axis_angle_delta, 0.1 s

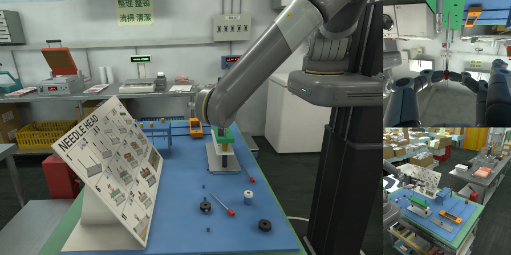R 444 98 262, -16 -98 -16, 99 -16 1, 7, tips 0 -18 157, 30 109 170, 0 13 159, -30 94 176. Base. Camera 541 902 458, 1 -94 -35, -100 0 -3

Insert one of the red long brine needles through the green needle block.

position: -1.4 -2.0 0.1; rotation: -0.88 0.16 0.45 7.6; gripper: 0.0; thumb: 0.0 0.3 -0.1; index: 0.0 0.1 0.0; middle: 0.0 -0.6 -0.2; ring: 0.0 0.0 0.0
base: 0.0 0.0 0.0
